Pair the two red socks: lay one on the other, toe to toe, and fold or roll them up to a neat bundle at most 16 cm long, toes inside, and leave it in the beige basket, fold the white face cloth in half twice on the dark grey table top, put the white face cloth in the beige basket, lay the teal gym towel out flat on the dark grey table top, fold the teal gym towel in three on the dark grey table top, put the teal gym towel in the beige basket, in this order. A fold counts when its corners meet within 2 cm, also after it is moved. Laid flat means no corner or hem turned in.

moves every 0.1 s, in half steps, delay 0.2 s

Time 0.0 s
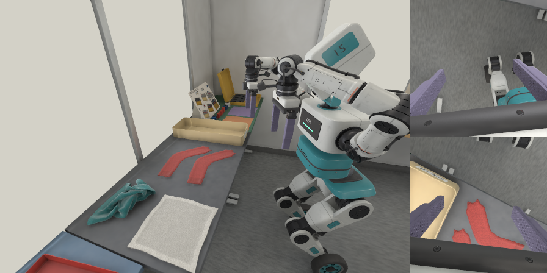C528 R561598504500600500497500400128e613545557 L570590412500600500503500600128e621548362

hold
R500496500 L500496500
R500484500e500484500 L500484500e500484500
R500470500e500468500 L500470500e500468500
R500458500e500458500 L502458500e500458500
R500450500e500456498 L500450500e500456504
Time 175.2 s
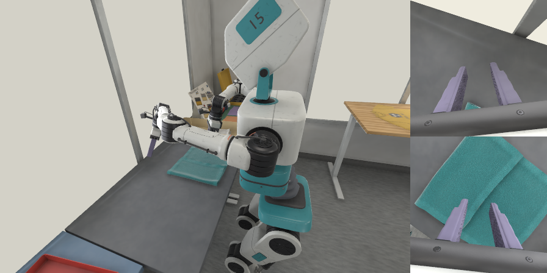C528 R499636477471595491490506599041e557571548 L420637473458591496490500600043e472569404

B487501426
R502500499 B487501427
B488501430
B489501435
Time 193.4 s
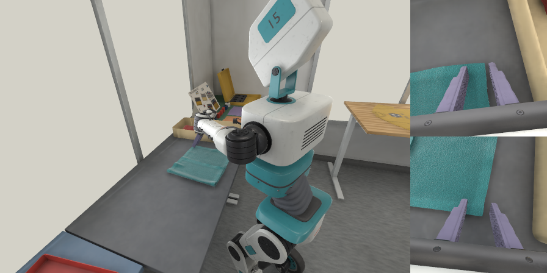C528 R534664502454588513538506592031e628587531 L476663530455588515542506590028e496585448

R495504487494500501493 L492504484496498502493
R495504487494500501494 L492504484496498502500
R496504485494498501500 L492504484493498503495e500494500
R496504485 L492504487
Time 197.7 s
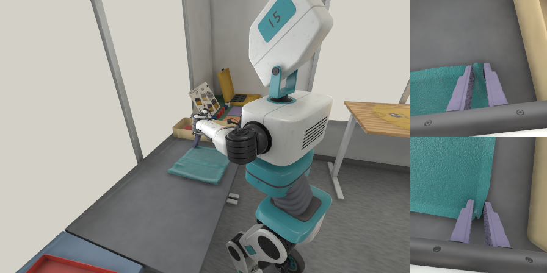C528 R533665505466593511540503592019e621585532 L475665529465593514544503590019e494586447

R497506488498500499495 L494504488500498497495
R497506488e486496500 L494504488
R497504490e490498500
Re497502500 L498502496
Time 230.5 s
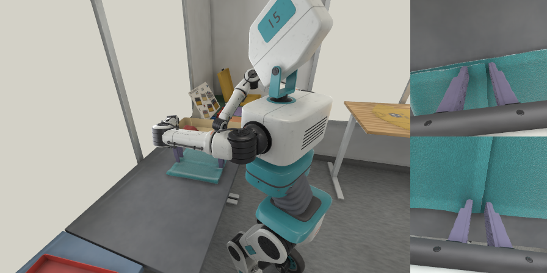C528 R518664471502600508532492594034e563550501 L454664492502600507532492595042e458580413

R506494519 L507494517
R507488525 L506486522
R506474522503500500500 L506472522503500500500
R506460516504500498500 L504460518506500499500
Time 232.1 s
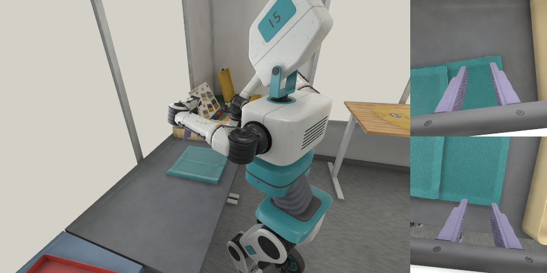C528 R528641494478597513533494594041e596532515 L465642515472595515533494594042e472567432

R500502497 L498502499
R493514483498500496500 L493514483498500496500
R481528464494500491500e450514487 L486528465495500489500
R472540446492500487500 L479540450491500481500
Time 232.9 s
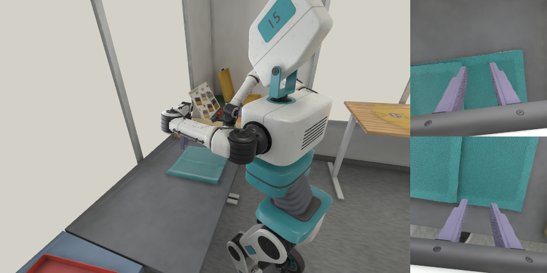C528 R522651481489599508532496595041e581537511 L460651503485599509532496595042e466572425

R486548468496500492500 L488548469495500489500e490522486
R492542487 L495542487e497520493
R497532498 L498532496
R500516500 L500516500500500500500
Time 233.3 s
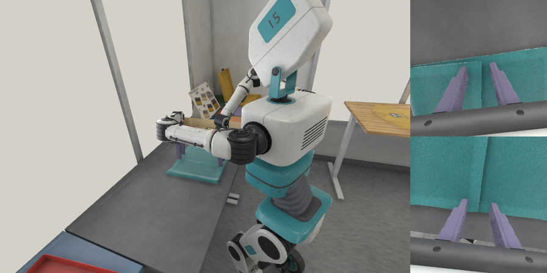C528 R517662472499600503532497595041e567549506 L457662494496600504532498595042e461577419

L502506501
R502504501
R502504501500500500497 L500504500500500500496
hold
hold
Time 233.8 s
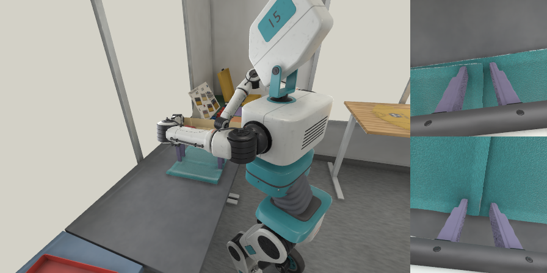C528 R517665471498600503532498595041e565551505 L457665494496600504532498595042e462579419

R502504501501500498497
hold
hold
R502504501501500498491 L502504501500500500489
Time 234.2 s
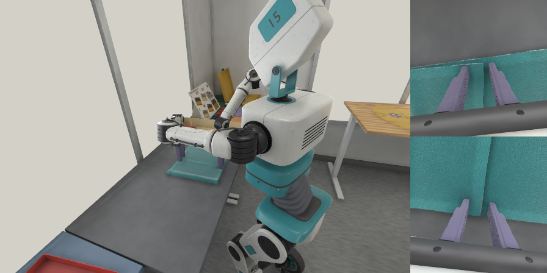C528 R517665471498600503532498595035e565551505 L456665494496600504532498595038e462579419

R501504498 L500504497501500498500
R499504494503500500490 L497504493503500500490
R497502490 L497504490503500500500
R498502489503500500491 L498502489503500500491
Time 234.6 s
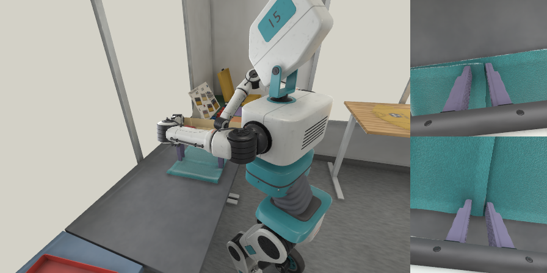C528 R517665471498600503532498595026e565551505 L456665494496600504532498595027e461579419

R498504489 L495502487
R498504489504500498495 L494502488501500498500
R498502489 L495504489503500500500
R497502490 L495504489503500500500
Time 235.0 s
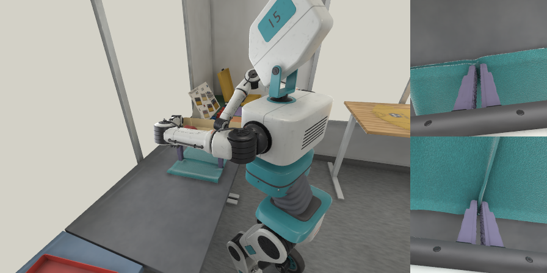C528 R516665469498600505532496595007e563551503 L456665492496600506532496595008e459579415

R499504494501500498500
R501500496 L496500495
R499484492 L496486492
R498468486 L495468487
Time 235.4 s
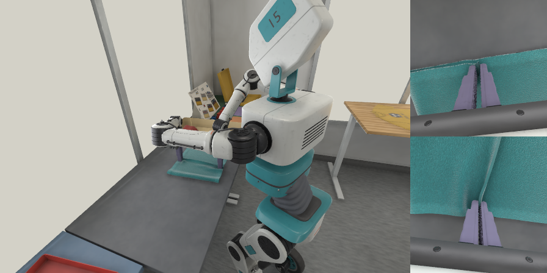C528 R515665467499600507532494595003e561551501 L455665490497600508532494594008e458579412

R498460486 L495458487500500500495
R498462489 L495462489
R499478494 L496478495
hold
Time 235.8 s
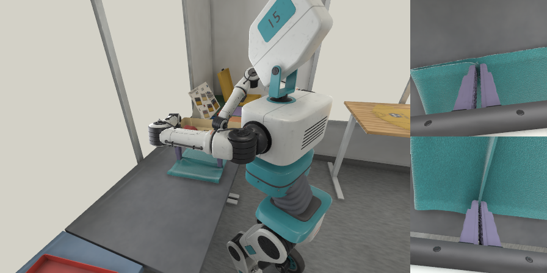C528 R515659465499600507532494595003e562548500 L455659488497600507532494595007e456576409

R500500500
hold
hold
L500500500
hold
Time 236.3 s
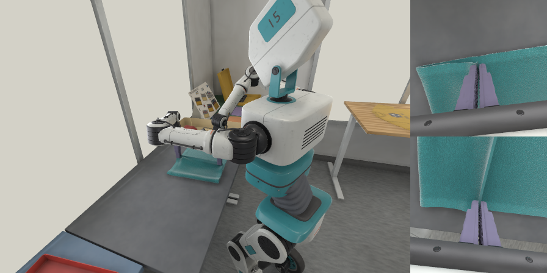C528 R515656464499600507532494595003e563546500 L454656487497600507532494595004e456575408

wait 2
R494486484496500502500 L493484483497500500500
R489470467493500503500 L487466466494500501500
R486460458492500504500 L484452454494500501500
R482458453491500506500 L481448447493500503500e488468462
R481458447488500506500 L479448440494500501500e488464455
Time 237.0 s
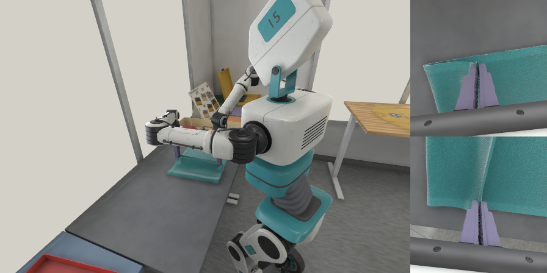C528 R513653461498600504532497595003e563545499 L453653483497600506532496595004e455573405

R482458443485500507500 L476450434494500501500
R481460437484500508500e502488494 L476452431
R479466436483500510500 L474458430
R481482437481500509500 L475476428
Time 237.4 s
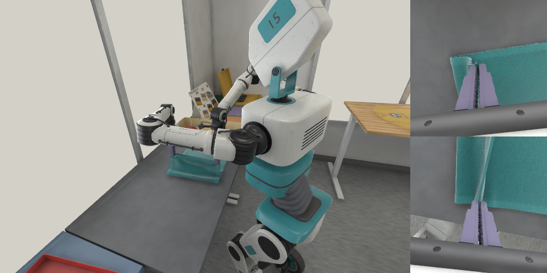C528 R509644450493600496532506595003e564543498 L448641471496600502532499595004e452567394

R483500441481498509500 L476496434498500499500
R483508448483498510500 L479506443
R488512462487500508500 L484512457
R500520490497500500500 L494522488
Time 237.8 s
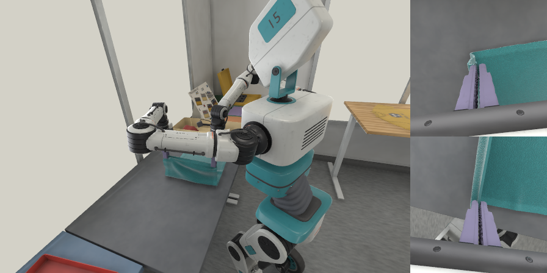C528 R505639436486598483531520593003e562543497 L443636456496600502532499595004e450565380

R507530517505500496500 L504534518
R512536538510500493500 L511542540
R517538549514500490500 L514544549
R519534556518500488500 L518540557
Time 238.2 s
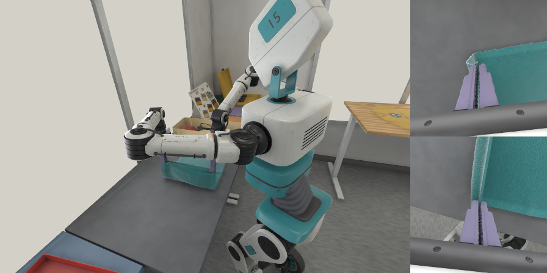C528 R504645434485597481530522593003e561546496 L442642454497600501532500595004e450568380

R521528560520500490500 L520534561e507508566
R519522553517500490500 L516528553
R515518540513500492500 L511522543
R513518534512500494500 L510520537503500500500
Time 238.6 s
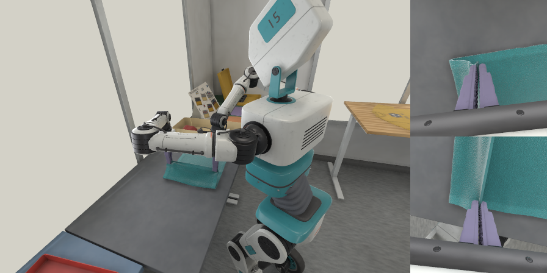C528 R508651445491599493532510594003e560546496 L446649465497600501532500595004e450570390

R513516537511500495500 L510520537506500499500
R514518539511502495500 L510522537508500499500
R514520539511502495500 L510524537508500499500
R512526531508500496500 L509528531506500499500
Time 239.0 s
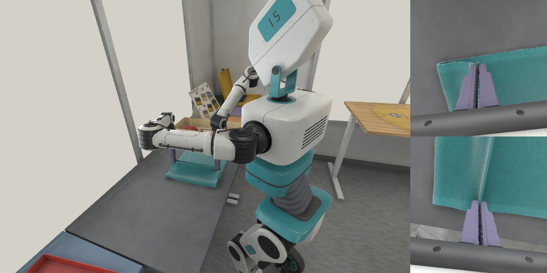C528 R511655455496600502532499595003e560546496 L449655474498600504532497595004e452574399

R510530524505500496500e497522508 L506530526506500499500
R507532517504500498500e498532513 L503532520
R505528513504500498534e497528510 L502528514503500500533e503508512
R507516515 L502516514502500501500
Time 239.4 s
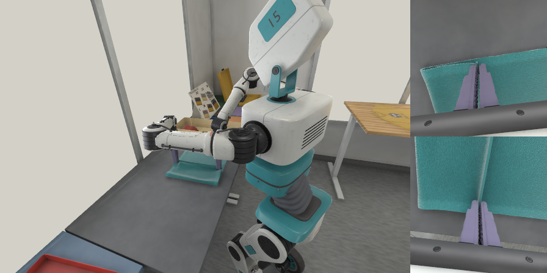C528 R513660461498600507532494595003e559549496 L451660480499600508532493595004e453577402

R507504517500500500540 L504502518502500501540
R507500517500500500540 L507500517500500500540
R504498518500500500539 L507500517500500500524
R506498516 L507500517
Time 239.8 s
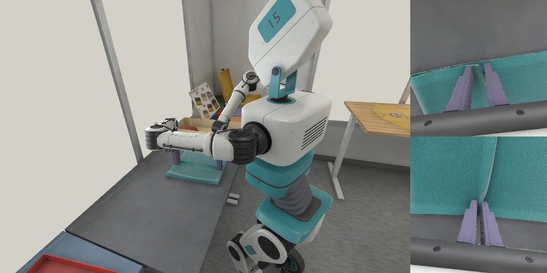C528 R515664464499600509532492594017e560552499 L452664484499600509532492595032e454578405

R506500516 L506500516
R503500512 L505500511
hold
hold
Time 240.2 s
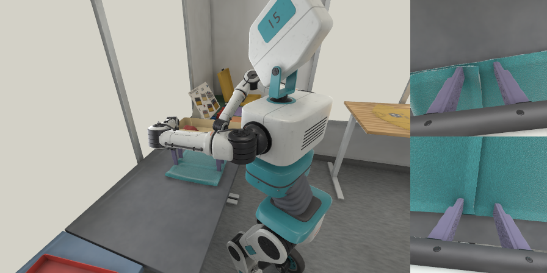C528 R516664468499600508532492594056e562551501 L453664487499600509532492595056e456579409

L500500500
R500502500500500500497 L500500500499500502497
R500506500496500502500 L500506500496500502500
R498510499492500504484 L498510499490500503485
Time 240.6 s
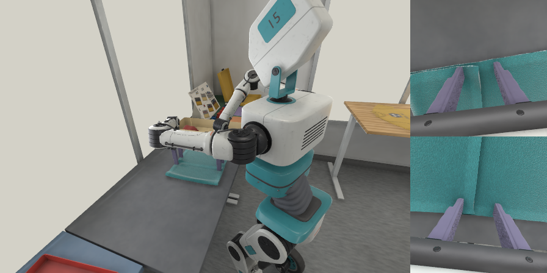C528 R516664468499600508532492594056e562551502 L453664488499600509532492595056e456579409

R498508499493500503500 L500510497
R498506496497500500490 L499506494497500500487
R497504490500500500490 L495504489
R495504487501500498490 L495502489500500500490
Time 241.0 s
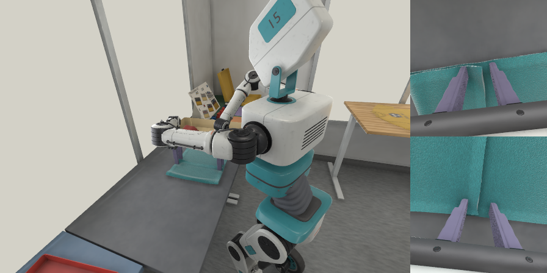C528 R516665468497600504532497595030e564553504 L453665487497600504532497595028e458579412

R496502485501500498486 L495502487503500500490
R496502485503500500477 L495504487503500500491
R495504487 L495504487503500500491
R495502487503500500470 L495502487503500500495
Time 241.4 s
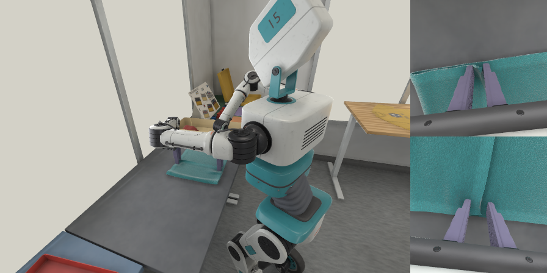C528 R515665465497600505532496595030e562553503 L452665485497600505532496595011e456579410

R497502490504500498500 L495502487501500498500
R497502490 L495502489501500498500
hold
hold
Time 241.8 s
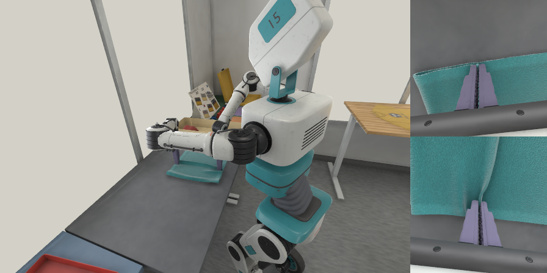C528 R514665463498600507532494594003e560553500 L452665482498600506532495595003e455579406

R500496497 L498496499500500500490
R500490500 L500490500
R505490511503500500500 L503490510503500500500
R509496519504500498500 L504494518504500498500
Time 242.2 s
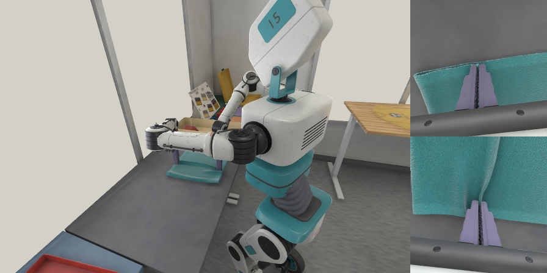C528 R514664462498600507532494595003e560553499 L451664482498600507532494595003e454579405

R507504515 L502504514
R503508507501500498526 L501508506503502500527
R503506507 L503506507
R505502511500500500540 L503500512500500500540
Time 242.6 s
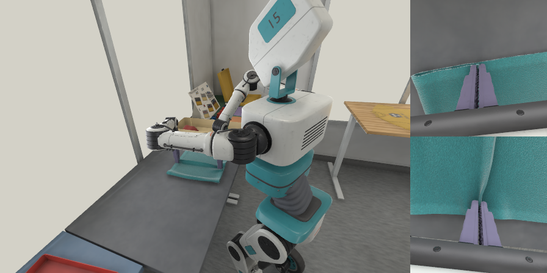C528 R515664465499600509532492594003e561552500 L452664484499600509532492594003e455579406

R507500515500500500540 L506500516499500502540
R506498516500500500534 L505500513500500500528
R505498513 L503500512
R503500512 L505498513
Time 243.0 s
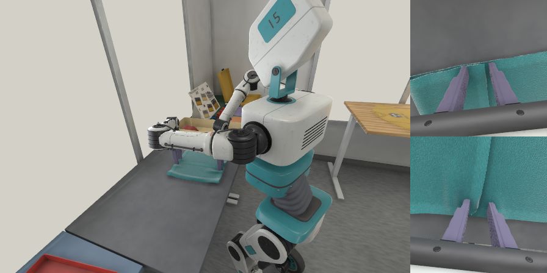C528 R516664468499600509532492594043e562552501 L453664487499600509532492594043e456579408

R503496510 L503496510
R503490510 L503492510
R508482523500500503500 L509482526502500504500e510484524
R517472542503500507497 L517470544501500508500
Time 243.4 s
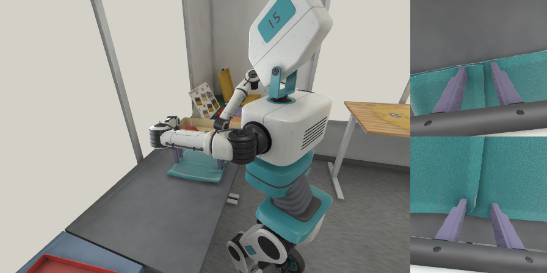C528 R517663470499600508532492594045e564551503 L454663489499600509532492594045e457579410

R525454555503500512500 L526452560503498517500
R528440557503500517500 L529440565504498522497
R530434561504500518500 L531434567507498525500
R532440562504498518500e592450529 L532438569507500525500
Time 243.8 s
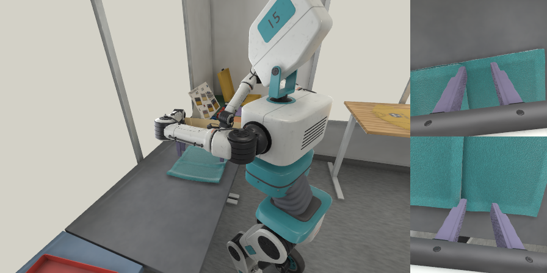C528 R521655480492599510532493594045e572545508 L458655500490599510532493594045e460575417

R529452555504498515500 L527452561506500519500
R523466544505500511500 L522466548507500515500
R510482524 L510482527504500508500
hold
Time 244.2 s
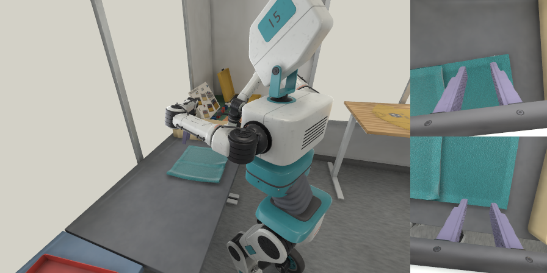C528 R527643492479597513532495594042e592534515 L464643513475596515533494594042e469568429

R500500500500500500500
hold
hold
hold
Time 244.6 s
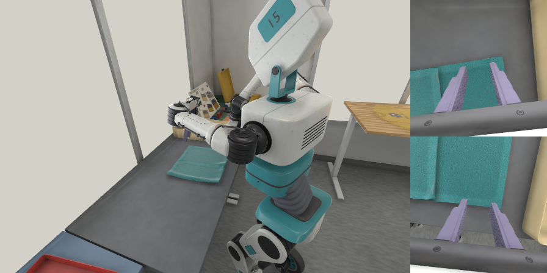C528 R528641494478596514533494594042e596533516 L465642516473595516533494594042e472567432

hold
R500506500e498504499 L500506500e502500501
R500518500e498518499 L500518500e502512501
R500534500e498534499 L500532500e500530500
R500546500e497544500 L500546500e500544500
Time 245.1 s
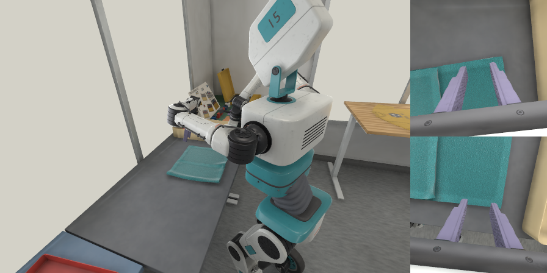C528 R528642494478597514533494594042e596534516 L465642515473595516533494594042e472567431

R500550500e496546502 L500550500e500546500
R499544502e497542500 L500544500e500542500
R499536502e501536498 L500536500e500538500
R500522500e507530497 L500524500e500530500
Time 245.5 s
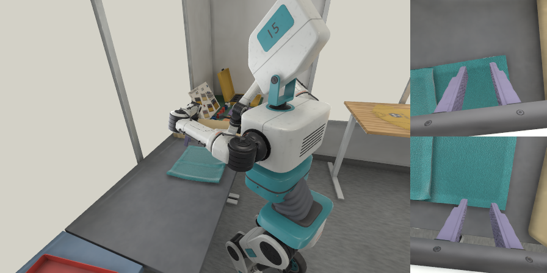C528 R528651494478597514533494594042e595542516 L465651515473595516533494594042e472576432

hold
hold
hold
hold
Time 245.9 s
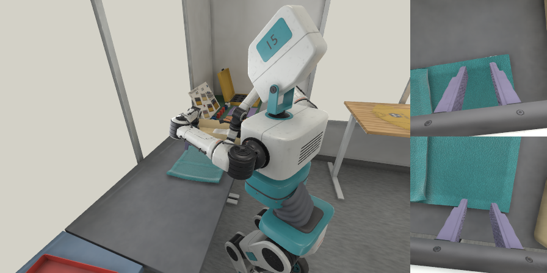C528 R528657494478596514533494594042e596548516 L465657515473595516533494594042e472582431

hold
R506506522499500502500 L506504519499498504500
R510512544498498503497e543530533 L511508540499498509497
R512516558495498504500e561556549 L516514553497498510500
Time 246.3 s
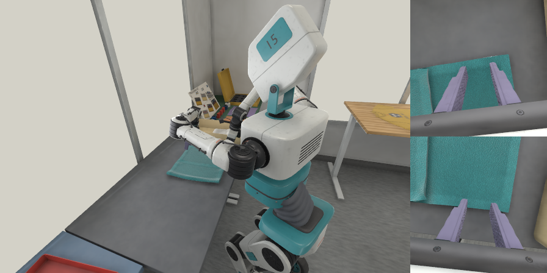C528 R528656494478597514533494594042e596548516 L465657515473595516533494594042e472582431

R513516561494498505500e569566547 L515516555497498510500
R510520554495498507500e562560537 L512520548496496509500
R508526540497498505500e541546525 L509524536496496509500
R505530523496498502500e518530513 L504526518497498508500
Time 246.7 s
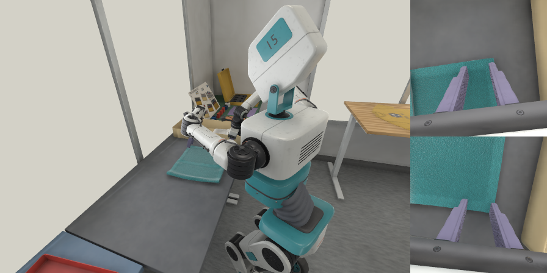C528 R531659505475596510531498595042e608558525 L468659526466593513531498595039e485586443

R503526507496500502500 L500526507498500503500
R500516500 L499516502
hold
L499506502500500500500
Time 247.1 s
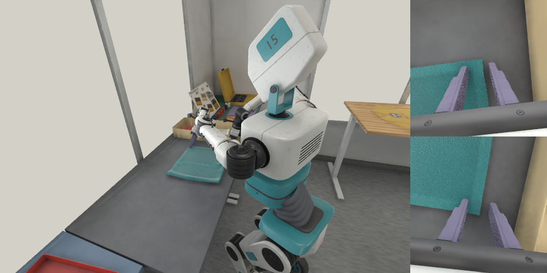C528 R532665511472596506530503595039e614566528 L469665530462592509530503595039e499593450

hold
L500504500
hold
hold
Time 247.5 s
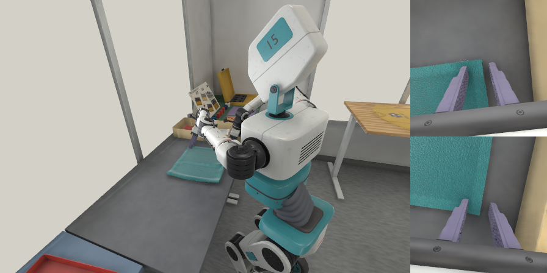C528 R532665511471596506530503595039e614566529 L469665530462592509530503595039e500593450

R500506500500500500497 L499504502500500500497
hold
R500506500500500497487 L500506500500500500487
R500506497 L498506496
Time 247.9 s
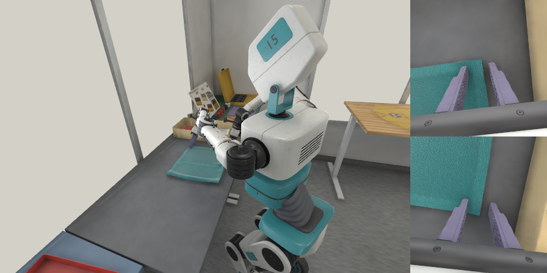C528 R532665511471596506530503595039e614566529 L469665530461592509530503595039e500593450

R499506494501500498490 L497506493501500498490
R497504490500500500490 L497506490
R497506488500500500491 L495506489498500499492
R497506488 L495506487
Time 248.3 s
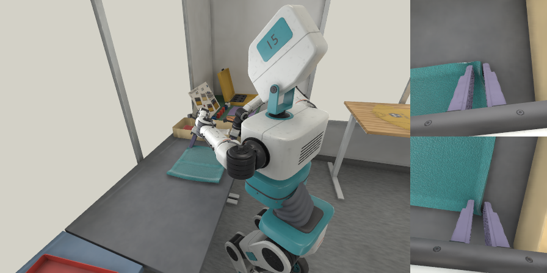C528 R532665510472596506530503595017e614566528 L469665530461592509530503595016e498593449

R498506486498500499500 L497506488
R498506486 L495504489
R498506489 L495504489
R500506493
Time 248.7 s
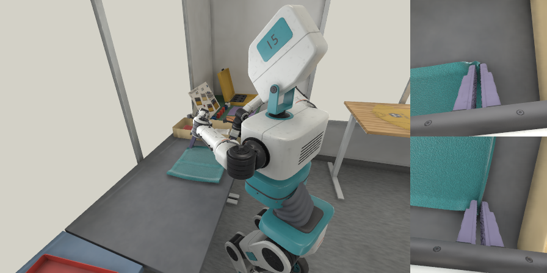C528 R531665508471596506530503595007e612566528 L468665528461592509530503595008e494591447

hold
R501506496
hold
hold
R502504497
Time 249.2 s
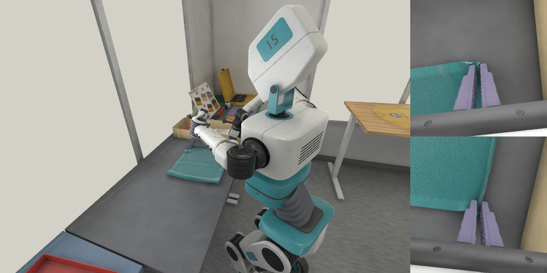C528 R530665507471596505530504595007e611566528 L468665526461592509530503595008e492591446

R502502497 L498502499
R502500497 L498500499
R499496494500500500495 L496496495
R494480481 L492480480
R490460466 L488462465500500500495
R485450452 L483448451
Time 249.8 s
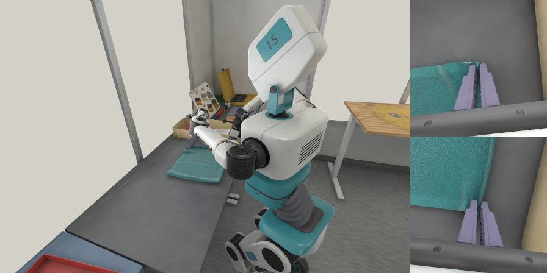C528 R530664506471596505530504595004e612566528 L468664526461592509530504595007e491590446

R481448440498500499500e470462481 L481446440498498499500e438448449
R476450427e457460474 L475450425497498498500e435450439
R473456414497500500500e447464472 L472456411495500497500e436458427
R469462406496500499500e442470468 L468462403496500495500e434464421
